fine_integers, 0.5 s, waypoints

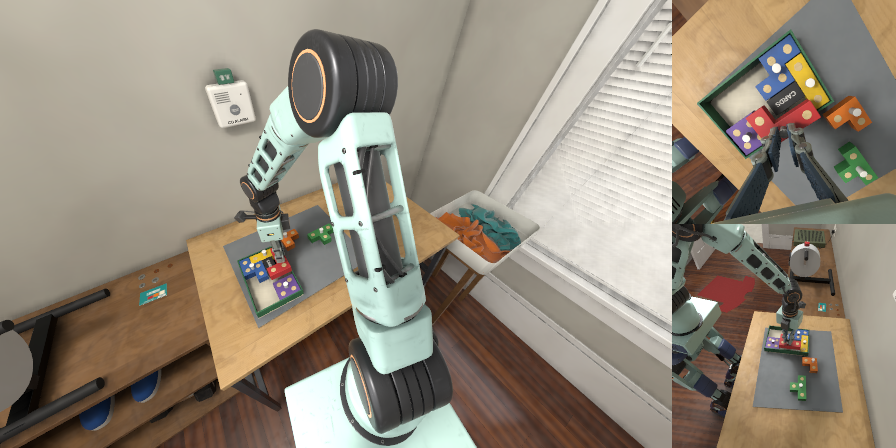R 475 103 107, 1 0 -100, 98 -20 0, 14. Base. Camera -6 104 703, 65 -27 -71, -39 -92 0
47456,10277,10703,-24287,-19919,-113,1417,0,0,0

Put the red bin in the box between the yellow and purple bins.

47502,10417,9939,-24269,-19918,-67,0,-17,13,0
